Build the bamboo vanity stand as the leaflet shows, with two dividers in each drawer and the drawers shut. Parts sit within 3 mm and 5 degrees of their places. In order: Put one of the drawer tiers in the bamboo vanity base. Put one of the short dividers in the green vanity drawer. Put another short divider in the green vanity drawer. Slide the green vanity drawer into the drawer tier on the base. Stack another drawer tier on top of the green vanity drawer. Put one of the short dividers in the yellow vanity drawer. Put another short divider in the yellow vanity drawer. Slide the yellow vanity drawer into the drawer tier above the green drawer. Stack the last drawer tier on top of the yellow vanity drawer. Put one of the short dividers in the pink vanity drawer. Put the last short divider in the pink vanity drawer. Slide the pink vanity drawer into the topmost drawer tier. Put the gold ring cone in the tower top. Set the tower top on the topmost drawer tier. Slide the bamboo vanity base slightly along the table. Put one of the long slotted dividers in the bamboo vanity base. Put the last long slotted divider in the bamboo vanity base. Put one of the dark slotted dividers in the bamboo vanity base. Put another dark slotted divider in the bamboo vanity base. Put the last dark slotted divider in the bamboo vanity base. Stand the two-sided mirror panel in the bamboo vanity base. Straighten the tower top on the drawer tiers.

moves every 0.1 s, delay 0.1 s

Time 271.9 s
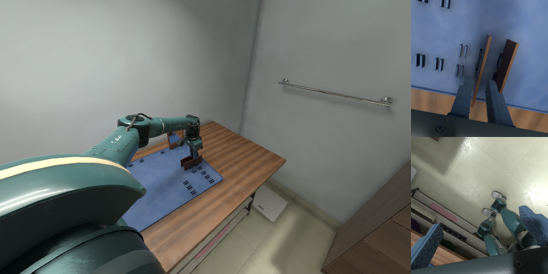C534 R609554248500600499500499400110e605496174 L486639406500600500441500581020e449559345 E540534

hold
L499506499
L499512499
L500515500
L501514501
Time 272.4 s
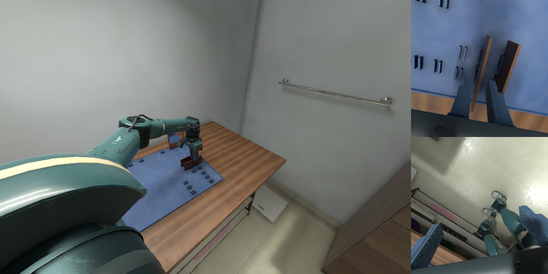C534 R609554248500600499500499400110e605496174 L486642405500600500441500581020e450561344 E540534

L501513500
L500510500
L500505500
hold
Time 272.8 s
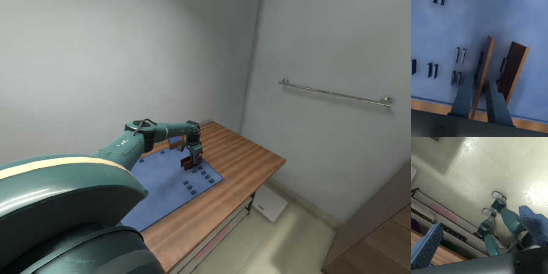C534 R609554248500600499500499400110e605496174 L486647405500600500441500581020e452564344 E540534

L499500500
hold
hold
hold
